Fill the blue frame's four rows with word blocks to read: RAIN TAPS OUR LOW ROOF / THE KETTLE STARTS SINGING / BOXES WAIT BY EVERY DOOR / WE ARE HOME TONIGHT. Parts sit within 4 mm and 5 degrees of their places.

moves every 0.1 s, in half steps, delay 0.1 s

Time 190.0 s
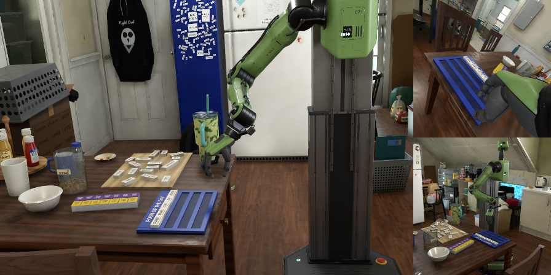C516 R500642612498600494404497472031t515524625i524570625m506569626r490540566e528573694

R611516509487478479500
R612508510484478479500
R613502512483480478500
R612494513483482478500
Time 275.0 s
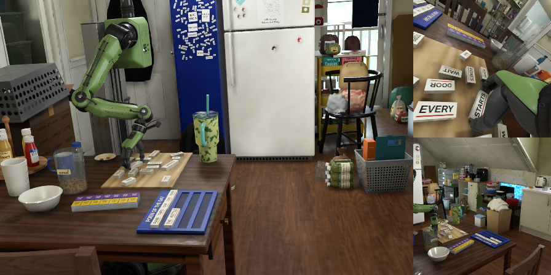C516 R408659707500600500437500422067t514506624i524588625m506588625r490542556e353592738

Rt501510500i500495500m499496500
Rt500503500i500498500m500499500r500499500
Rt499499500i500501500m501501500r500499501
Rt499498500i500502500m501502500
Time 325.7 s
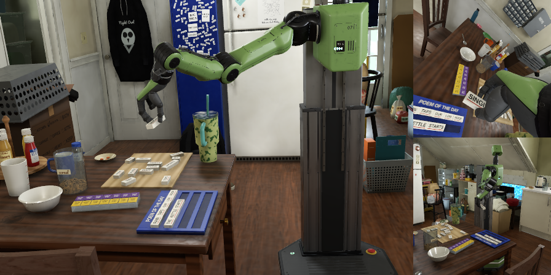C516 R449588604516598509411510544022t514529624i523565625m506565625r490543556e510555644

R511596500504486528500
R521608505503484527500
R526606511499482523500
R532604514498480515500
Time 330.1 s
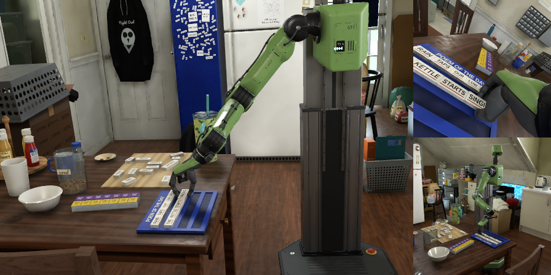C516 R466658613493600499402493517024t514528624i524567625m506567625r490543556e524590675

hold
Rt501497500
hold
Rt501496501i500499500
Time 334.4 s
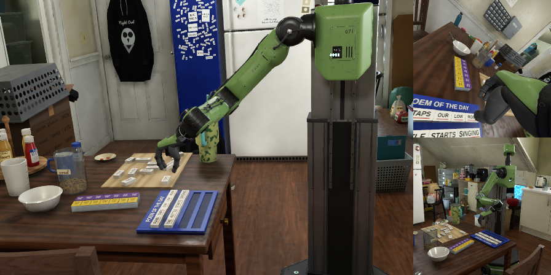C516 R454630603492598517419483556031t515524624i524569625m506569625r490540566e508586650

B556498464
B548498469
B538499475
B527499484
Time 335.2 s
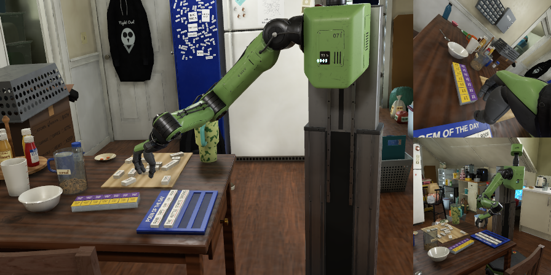C516 R438630597494598518428483567031t515524624i524569625m506569625r490540566e498586636

B512499461
R498502499 B516499450
B519499441
B522498432
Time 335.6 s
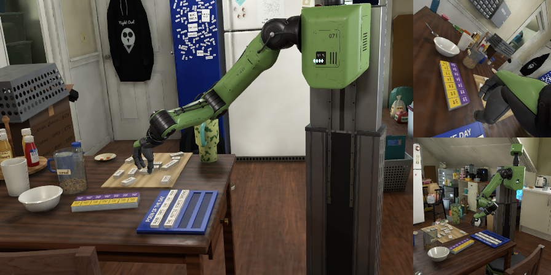C516 R435630610496598518435483574031t515524624i524569625m506569625r490540566e498586642

R501500503 B524498426
B525498423
B526498422
B526498421
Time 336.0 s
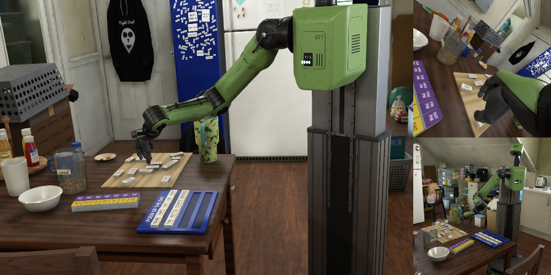C516 R433630637500598519451483586031t515524624i524569625m506569625r490540566e501586656

B524498424
B522498429
B520498436
B517499446
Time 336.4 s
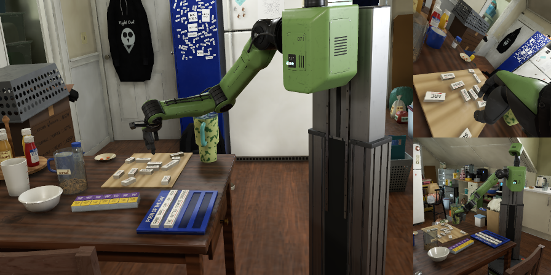C516 R436630668504598518474483595031t515524624i524569625m506569625r490540566e508586671

B514499456
R500498498 B510499468
B506499481
hold
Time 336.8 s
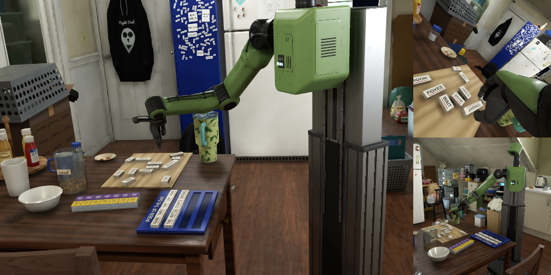C516 R440630681506598518484483597031t515524624i524569625m506569625r490540566e511586675

R502498498
hold
hold
hold
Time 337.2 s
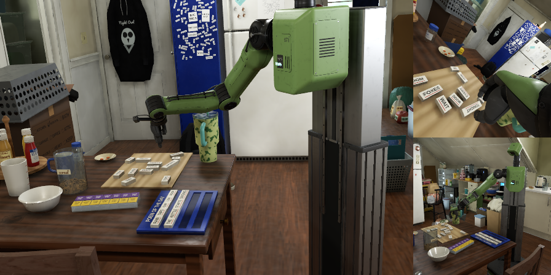C516 R441630681506598517485484597031t515524624i524569625m506569625r490540566e511586675

hold
R500500500
hold
hold
R487504513498508502500
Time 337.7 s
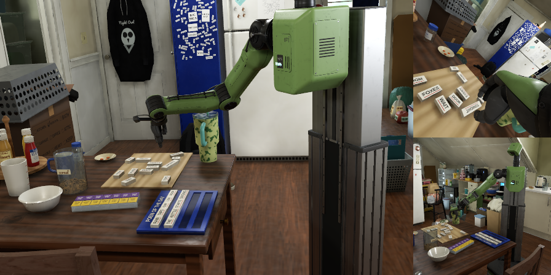C516 R441630682506598517485484598031t515524624i524569625m506569625r490540566e511586675

R472510531499514504500t501504500i500498500m500498500
R461524544497520505500t501500500i500501500m500500501
R462538548493522506500t500500501i500501500m500501500
R469558542491520506500t500499500i500501500m500501500
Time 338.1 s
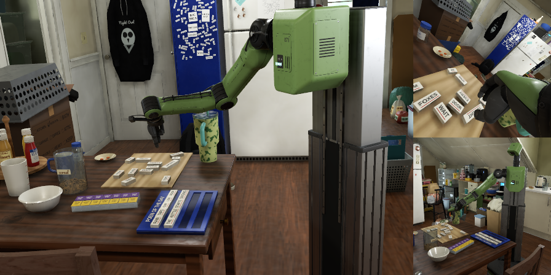C516 R436632687506599516494485599028t515526624i524568625m506568625r490540566e507586673

R481570533492514508500
R492568520493506506500
R500554508495502503500
R502530500497500503500
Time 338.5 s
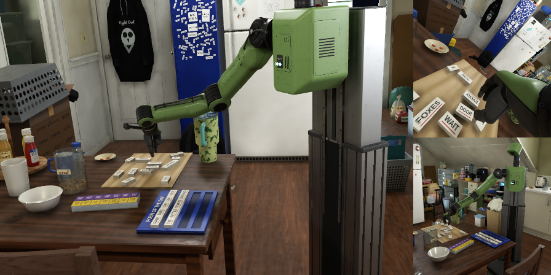C516 R431645694503600509505491599030t515525624i524569625m506569625r490540566e502586668

hold
hold
hold
R490518502496500501500
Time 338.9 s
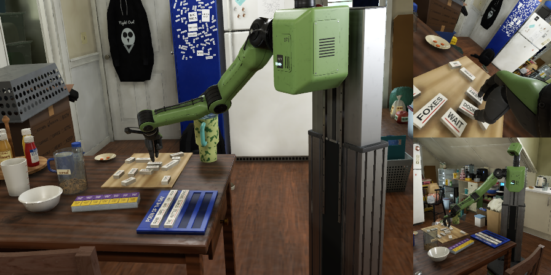C516 R431649694502600507505493600030t515525624i524569625m506569625r490540566e502587667

R482536502490500502500
R484540502
R494532499495500503500
R500524500497500503500
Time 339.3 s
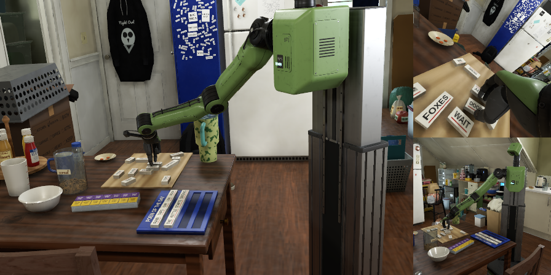C516 R429655694501600503505497600030t515525624i524569625m506569625r490540566e499587663

R502520500
R500514500498500500500
R500510500
hold
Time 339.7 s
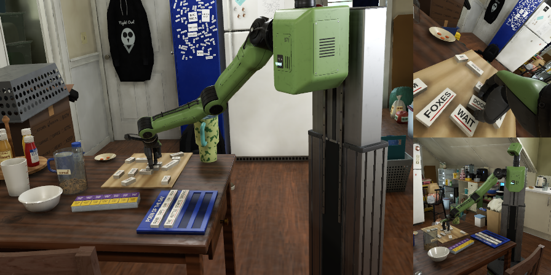C516 R429659694500600501505499600030t515525624i524569625m506569625r490540566e498587662

hold
hold
Rt500504500i500495500m500496500
hold
Rt500504500i500495500m500496500
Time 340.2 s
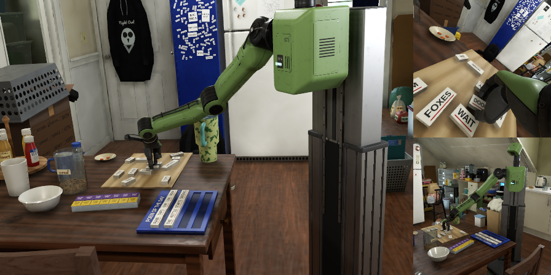C516 R429659694500600501505499600027t515526624i524568625m506567625r490540566e498587662

Rt500499500i500495500m500501500
Rt500504499i500498499m500498499
Rt501510498i499497499m500496499r500501498
Rt501514496i499496498m500494498r500500497
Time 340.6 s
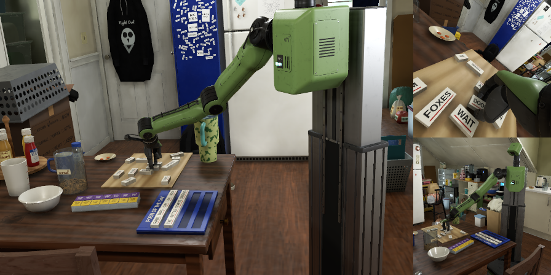C516 R429659694500600501505499600024t515526624i524564626m506565625r490540566e498587662

Ri499495498r500500497
R498498498i499493498m499494498r500500497
R498494498t501512497r500500497
R498486500502500500500r500500497
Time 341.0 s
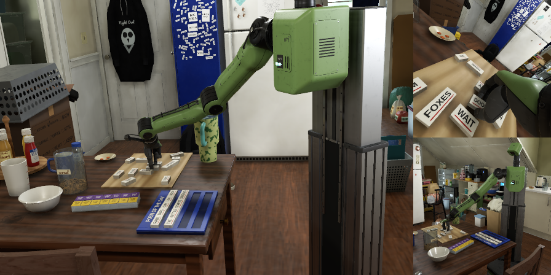C516 R429659694500600501505499600022t515528624i523565625m506564625r490540561e498587662

R500474500504500499500
R502462500506500499500m500494498r500501497
R502452498505500497500
R504442499510498498500
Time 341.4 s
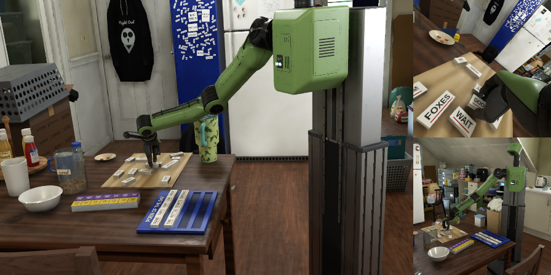C516 R429654694501600503505497600022t515528624i523564625m506564625r490541559e499587664

R510430498514490499500r500501499
R523432491517482502500
R534444480515476503500
R546460467513470503500t500512497r500501499
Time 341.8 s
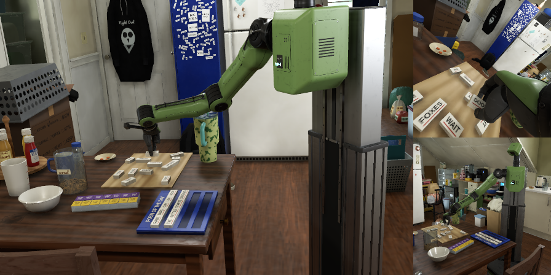C516 R432640693500599513497487599022t515528624i523564625m506564625r490542557e508586673

R554472459511466502500
R562478449508464500500
R571482443506464499500
R576484437502464498500
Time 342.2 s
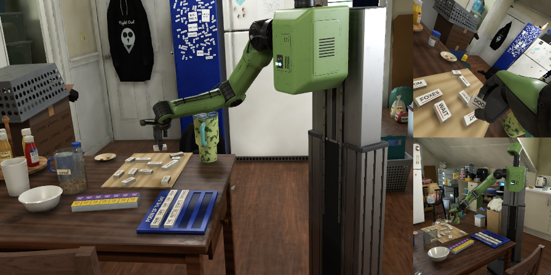C516 R443634685494598520473479594022t515528624i523564625m506564625r490543556e522583684

R581488434499464494500
R576490439497468495500
R565492450497476495500
R542496468497486495500
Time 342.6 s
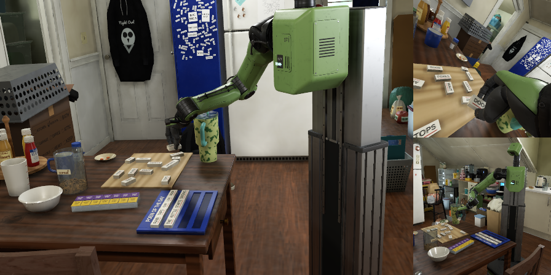C516 R458631674492598519453480586022t515528624i523564625m506564625r490543556e530579691

R519500483497494497500
hold
hold
hold
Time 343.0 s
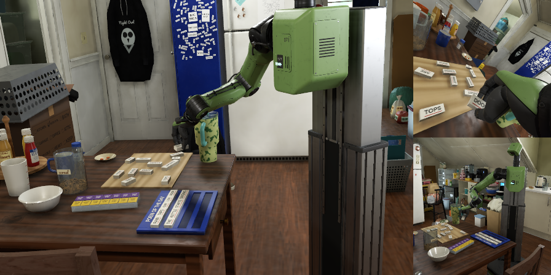C516 R463631670493598517447482583022t515528624i523564625m506564625r490543556e533578693

B498500503
B493500511
B486500522
R500498500 B478499531
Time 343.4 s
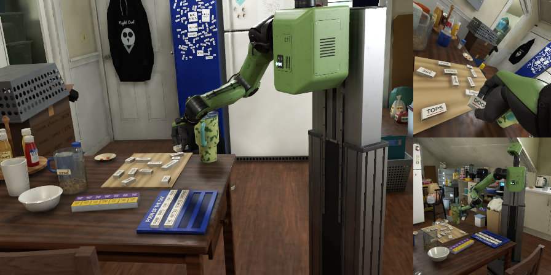C516 R463631668493598517446482582022t515528624i523564625m506564625r490543556e532578692

B471499539
R502498500 B465499546
B460499554
R500498500500498500500 B456498564
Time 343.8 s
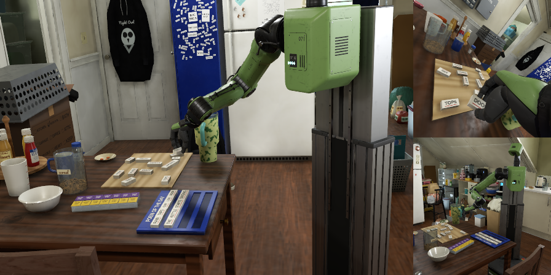C516 R463631657491598516436482575022t515528624i523564625m506564625r490543556e529578690

B453498572
B451498576
B450498578
R500500500 B450497580
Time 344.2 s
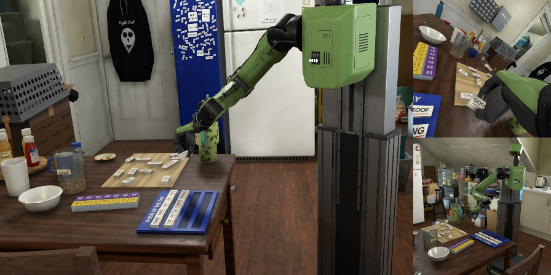C516 R469631642488598514421482559022t515528624i523564625m506564625r490543556e527578688

B451497579
B454498574
B458498567
B463499562
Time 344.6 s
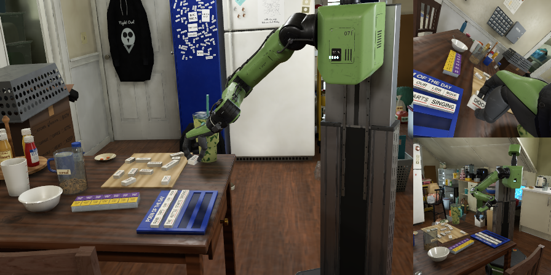C516 R479630627485598510410482540022t515528624i523564625m506564625r490543556e525578684

B468499554
R500502500 B475499542
B481500532
B489500519
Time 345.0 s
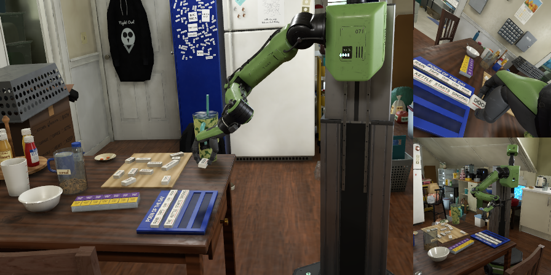C516 R487631617483598508405482526022t515528624i523564625m506564625r490543556e524578681

hold
R500500500
hold
R500500500
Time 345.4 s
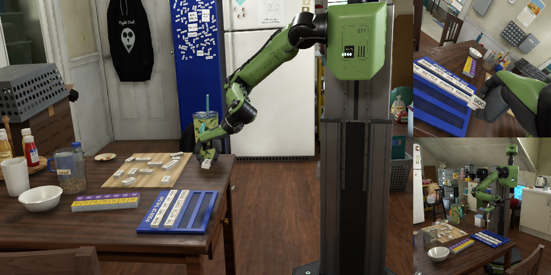C516 R489631616483598507404482523022t515528624i523564625m506564625r490543556e524578681

hold
hold
hold
R479514497500496500500
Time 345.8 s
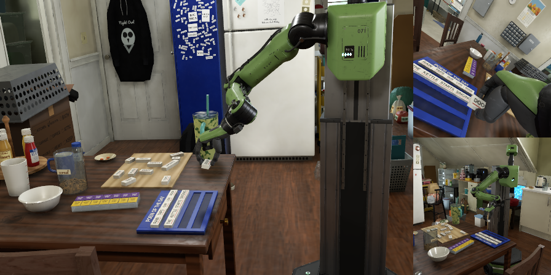C516 R489631616483598507404482523022t515528624i523564625m506564625r490543556e523578681

R456532495500492500500
R443560498498490496500
R443580501497490493500
R461580502496492491500
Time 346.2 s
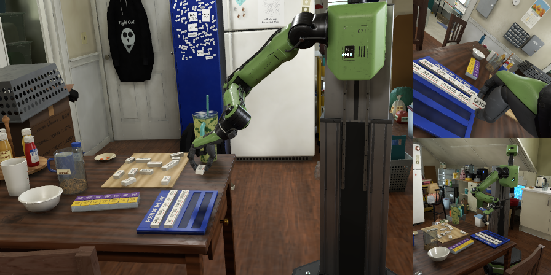C516 R482637615483598506403483518022t515528624i523564625m506564625r490543556e523578680

R480566502496494491500
R495548501497498493500
R499532502498498496500
R502516501498500496500
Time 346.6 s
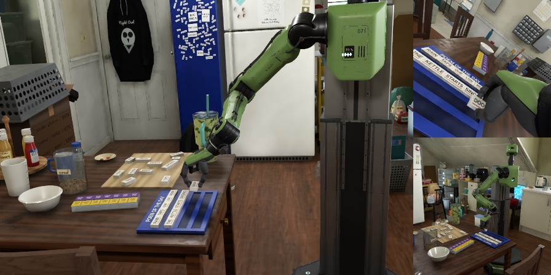C516 R477651615490599504402489515022t515528624i523564625m506564625r490543556e527583678

R502506501498500499500
hold
hold
hold
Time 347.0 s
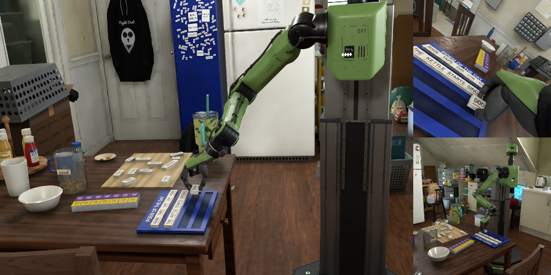C516 R477654615491600503402490514022t515528624i523564625m506564625r490543556e528584678

hold
R501508498
R499518497499498497500
R499520497498498496500
R498516499
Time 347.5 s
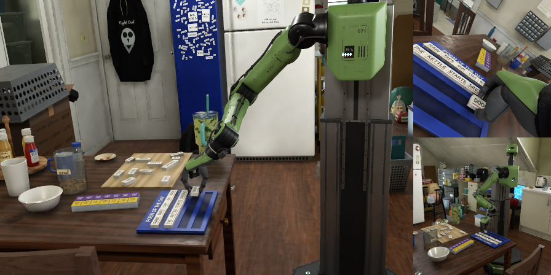C516 R477656615492600502401492514022t515528624i523564625m506564625r490543556e529585678

R500512500
hold
R502502501
hold
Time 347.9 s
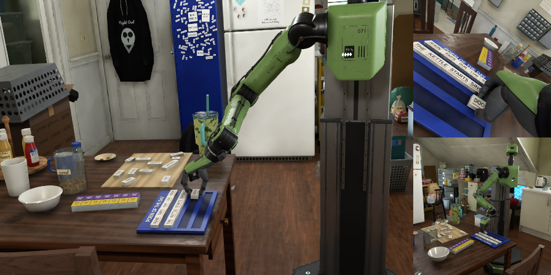C516 R477658615493600502401493514022t515528624i523564625m506564625r490543556e529586677

R502502501500500500500
R504502500
hold
R503502502
R501502503
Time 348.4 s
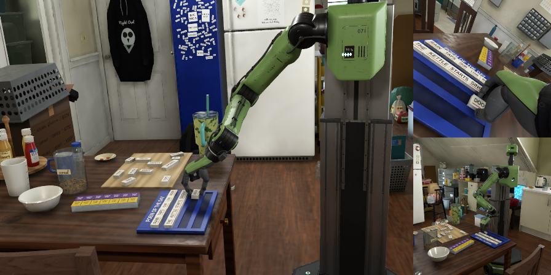C516 R477658615493600502401493514022t515528624i523564625m506564625r490543556e530586677

R502502504
R501502503
hold
hold
R500500500t501506499i500497499m500497499
